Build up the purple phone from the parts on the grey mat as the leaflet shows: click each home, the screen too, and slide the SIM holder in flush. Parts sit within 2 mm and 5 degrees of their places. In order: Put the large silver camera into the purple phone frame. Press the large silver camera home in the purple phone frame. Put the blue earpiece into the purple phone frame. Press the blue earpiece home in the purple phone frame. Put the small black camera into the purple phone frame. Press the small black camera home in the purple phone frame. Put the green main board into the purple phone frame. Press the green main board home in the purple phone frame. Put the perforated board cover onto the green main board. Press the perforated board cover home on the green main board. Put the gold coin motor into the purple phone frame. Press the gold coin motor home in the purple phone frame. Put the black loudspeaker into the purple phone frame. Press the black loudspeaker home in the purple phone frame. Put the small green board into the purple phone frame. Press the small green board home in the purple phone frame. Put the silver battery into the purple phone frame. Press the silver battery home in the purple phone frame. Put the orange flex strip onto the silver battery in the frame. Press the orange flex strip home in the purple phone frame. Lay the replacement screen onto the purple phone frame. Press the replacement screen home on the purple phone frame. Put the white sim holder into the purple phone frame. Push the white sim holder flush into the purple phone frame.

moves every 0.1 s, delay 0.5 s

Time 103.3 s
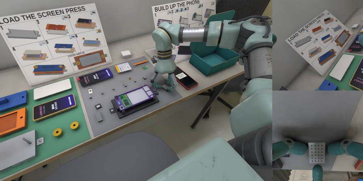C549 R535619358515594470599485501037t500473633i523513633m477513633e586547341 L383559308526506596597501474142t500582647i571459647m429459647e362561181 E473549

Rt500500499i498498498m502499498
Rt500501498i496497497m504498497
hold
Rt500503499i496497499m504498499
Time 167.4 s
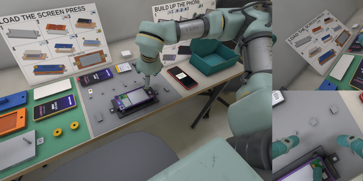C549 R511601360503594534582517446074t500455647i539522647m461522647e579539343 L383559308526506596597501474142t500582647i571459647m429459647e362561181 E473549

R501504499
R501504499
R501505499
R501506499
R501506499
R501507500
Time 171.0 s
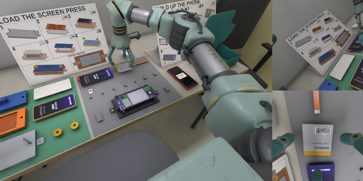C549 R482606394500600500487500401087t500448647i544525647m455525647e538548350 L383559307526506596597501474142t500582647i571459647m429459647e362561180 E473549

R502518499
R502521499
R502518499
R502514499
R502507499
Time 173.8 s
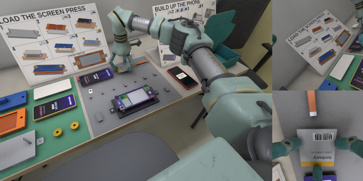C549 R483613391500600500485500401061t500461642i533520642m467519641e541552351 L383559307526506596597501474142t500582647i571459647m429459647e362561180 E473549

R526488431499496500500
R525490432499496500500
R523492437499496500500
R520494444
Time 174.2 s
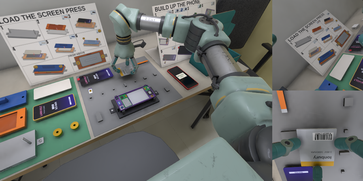C549 R489607375500600501487501401061t500461642i534520642m468518641e555550350 L383559307526506596597501474142t500582647i571459647m429459647e362561180 E473549

R517497455499498500500
R513500465
R508501478t500510497i490490496
hold
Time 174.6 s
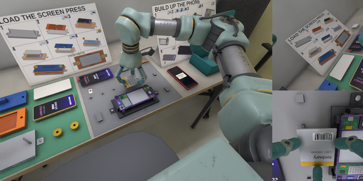C549 R496604353500600501492501400061t500461642i534520642m468518641e566550348 L383559308526506596597501474142t500582647i571459647m429459647e362561181 E473549

R502499496
hold
hold
R501500500500501500500
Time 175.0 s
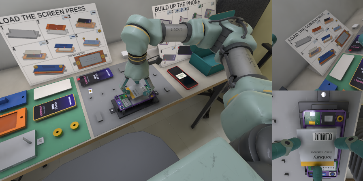C549 R500604341500600501493501400061t500461642i534520642m468519641e570551347 L383559308526506596597501474142t500582647i571459647m429459647e362561181 E473549

R501502499499502500500
R501505499
R501506499
R501507499
R501506499
R501504499m508495497
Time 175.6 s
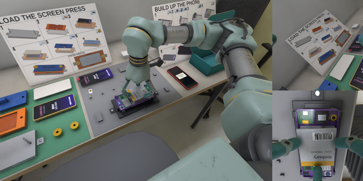C549 R501604340500600500493500400061t500460642i534519642m468519641e570551347 L383559308526506596597501474142t500582647i571459647m429459647e362561181 E473549

hold
hold
hold
Rt500508498i492492497m506496498
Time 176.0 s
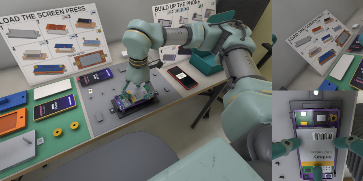C549 R501606340500600499492499400061t500460642i534519642m468519641e570553347 L383559308526506596597501474142t500582647i571459647m429459647e362561181 E473549

R501499499t500503499i497497499m502499499
Rt500499501i501500501m499500501
Rt500498503i502501503m498501503
Rt500496505i503502505m497502505
Rt500496503i503502503m496503504
Rt500497502i502502502m496502503
Rm498501501
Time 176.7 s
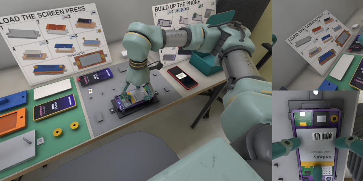C549 R501607340500600499492499400062t500460642i534519642m468518641e570553347 L383559308526506596597501474142t500582647i571459647m429459647e362561181 E473549

R501499500i502502501
R500495500
R499489501501500501500i502502501
R495483504503500503500
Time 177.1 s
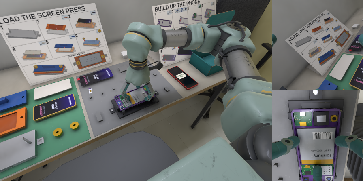C549 R501607340500600499492499400069t500456646i537521646m464521646e570553347 L383559308526506596597501474142t500582647i571459647m429459647e362561181 E473549

R492480507505500506500i500500499m499501500
R490483508507500510500
R490488508509500513500
R492493507510501515500
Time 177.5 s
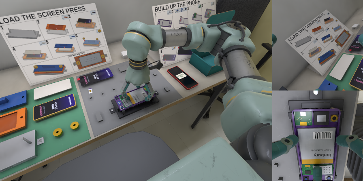C549 R500606340500600499492499400073t500455647i539522647m462522647e570552347 L383559308526506596597501474142t500582647i571459647m429459647e362561181 E473549

R493496506510500516500
R494499505510500515500
R495501504508500512500
R497501503505500508500i500500501
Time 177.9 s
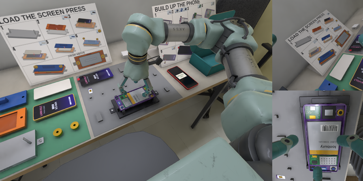C549 R497601342491599506491505401073t500455647i538522646m462522647e572551347 L383559308526506596597501474142t500582647i571459647m429459647e362561181 E473549

hold
R500499500501500502500
hold
hold
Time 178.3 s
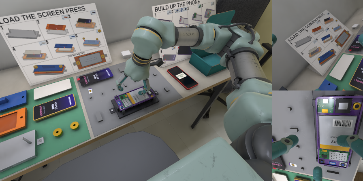C549 R494600345475595517490515402074t500455647i539522646m462522647e577555345 L383559308526506596597501474142t500582647i571459647m429459647e362561181 E473549

hold
R501500500
R500502500
R500503500
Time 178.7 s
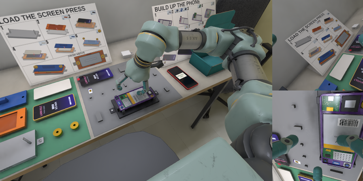C549 R493601345472594519489517402074t500455647i539523647m462522647e579556344 L383559308526506596597501474142t500582647i571459647m429459647e362561181 E473549

R500504500
R500504500
R501504499
R501505499
R501506499
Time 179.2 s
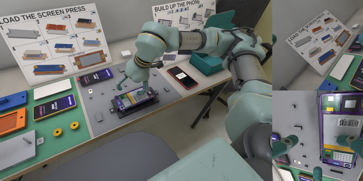C549 R493601345472594519489517402074t500455647i539523647m462522647e579556344 L383559308526506596597501474142t500582647i571459647m429459647e362561181 E473549

R501506499
R501506500
R501508500
R500510500
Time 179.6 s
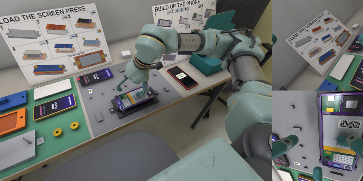C549 R493603345472594519489517402074t500455647i539523647m462522647e578557344 L383559308526506596597501474142t500582647i571459647m429459647e362561181 E473549

R500511501i503502501
R499510501
Ri505503503
Ri506504504
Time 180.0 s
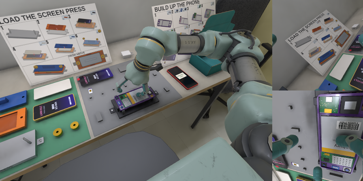C549 R493604346472594519489516402072t500455647i537521646m462522647e578558345 L383559308526506596597501474142t500582647i571459647m429459647e362561181 E473549

hold
Ri507505505
Ri508506505
R499504502502499502500t500507493i495498492m507496491
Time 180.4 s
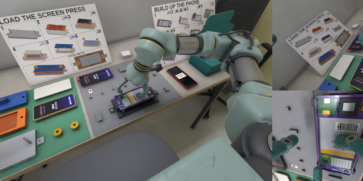C549 R493605346473595518489516402071t500455647i536520644m462522647e578559345 L382559308526506596597501474142t500582647i571459647m429459647e362562182 E473549

R500495504502497501500t500511490i491496488m510494486
R501488508503492500500t500512487i491495489m510494488
R504483514504484497500t500511491i491495494m509495493
R506488519506475493500i491495498m509495498
R507495525507468491500t500504499i490494499m509495499
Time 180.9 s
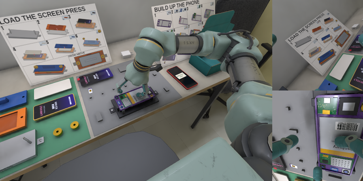C549 R493605346474595518489516402071t500455647i536520645m462522647e578558345 L382559308526506597597501474142t500582647i571459647m429459647e362562182 E473549

R507498528507465490500t500503500i495497500m505497500
R507500530506464490500t500505500i496498500m505497500
R507500530506464490500t500507500m503498500
R507501530506463491500t500505500
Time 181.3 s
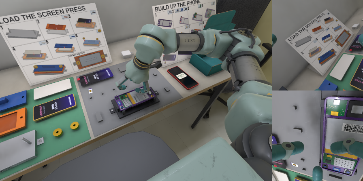C549 R494602348473595518500519402042t500471633i525514633m475515633e579555344 L383559308526506596597501474142t500582647i571459647m429459647e362561181 E473549

R507501529506463491500t500504500
R507502529505463491500t500500499i497498499m503498499
R507501529505463491500t500501500i500499500m500500499
R507502529504463492500t500501500m499500500
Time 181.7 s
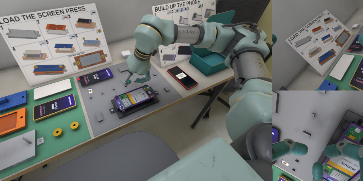C549 R496602357478596515539523411027t500476633i517510633m482510633e579551344 L383559308526506596597501474142t500582647i571459647m429459647e362561181 E473549

R507502530504463492500
R507503530503462492500i501501500
R507502529503462492500
R507502529502462493500
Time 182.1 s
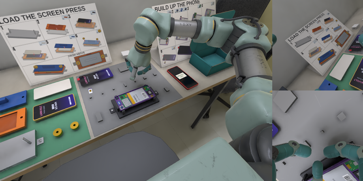C549 R498603367482598512574522436021t500480632i515509632m485509632e577548345 L383559308526506596597501474142t500582647i571459647m429459647e362561181 E473549

R507503529502462493500
R507503530502462494500
R507503529501462494500
R507503529501462494500
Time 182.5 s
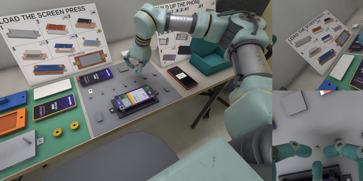C549 R500604377487599509595516472022t500481633i516509633m484509632e573545346 L383559308526506596597501474142t500582647i571459647m429459647e362561181 E473549

R508504529500462494500
R507504529500462494500
R507504528500463495500
R506504526499465496500
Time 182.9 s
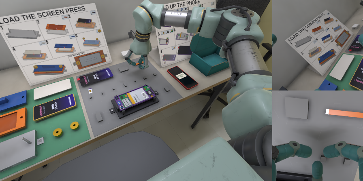C549 R502606386491599506599508514022t500481633i516510633m484509632e568543347 L383559308526506597597501474142t500582647i571459647m429459647e362561181 E473549

R506505523499469496500
R505505519499475497500
R504505514500481498500
R503502508500489499500
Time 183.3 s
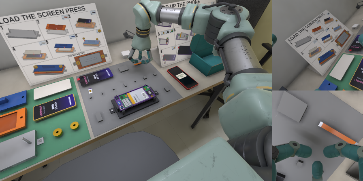C549 R505607396496600503584502554022t500481633i516510633m484509632e560542349 L383559307525506597597501474142t500582647i571459647m429459647e362561180 E473549

hold
hold
hold
hold
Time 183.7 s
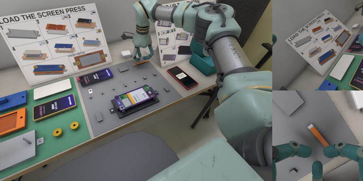C549 R506609403499600500562500579022t500481633i516510633m484509632e553542350 L383559307525506597597501474142t500582647i571459647m429459647e362561180 E473549

R500505499
R500512498500499500500
R500519498
R500521498
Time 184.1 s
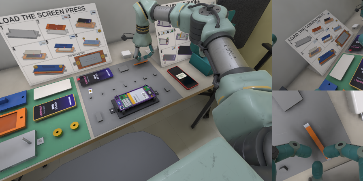C549 R507610405500600500556500583022t500481633i516510633m484509632e552543350 L383559307526506596597501474142t500582647i571459647m429459647e362561180 E473549

R500518499
R500514499
R501508499
hold
hold
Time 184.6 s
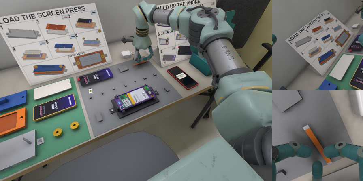C549 R507615405500600500555500583022t500481633i516510633m484509632e551546350 L383559307526506596597501474142t500582647i571459647m429459647e362561180 E473549

hold
Rt500504500i497498500m504498500
Rt500505500i496497500
Rt500505500m504498500
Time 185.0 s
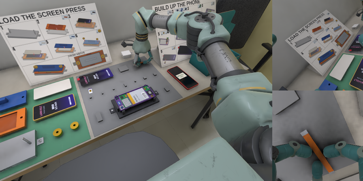C549 R506619405500600500556500583022t500481633i516510633m484509632e551548350 L383559307526506596597501474142t500582647i571459647m429459647e362561180 E473549

Rt500500499i499500500m501500500
Rt500501499i498499499m502499499
Rm502499499
hold
hold
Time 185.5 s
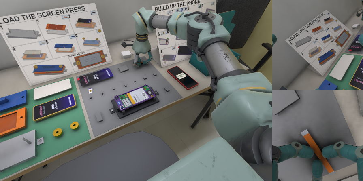C549 R506619405500600500555500583014t500486633i513507633m487507633e551548350 L383559307526506596597501474142t500582647i571459647m429459647e362561180 E473549

hold
hold
R500494495
R500490489
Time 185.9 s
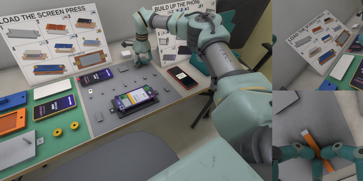C549 R507619405500600500556500583012t500486632i512507632m488506632e551548351 L383559307526506596597501474142t500582647i571459647m429459647e362561180 E473549

R499485479t500501500
R498484469m501500500
R496484457i499499500
R495485448
R494486440t500501500
R493487436i498499499m501499499
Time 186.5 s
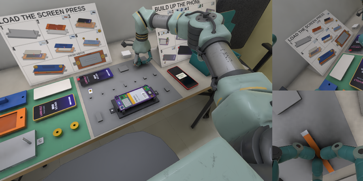C549 R506617403500600500556500583011t500486632i512507632m489506632e554546350 L383559307526506596597501474142t500582647i571459647m429459647e362561180 E473549

R493489434
R493490433
R494492434
R494494436
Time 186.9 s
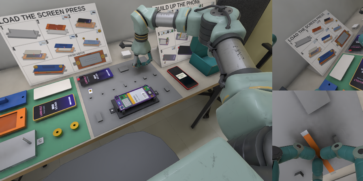C549 R505612390500600501555499583010t500487632i512507632m489506632e563542348 L383559307526506596597501474142t500582647i571459647m429459647e362561180 E473549

R495495442
R495497449
R496499459
R497501469
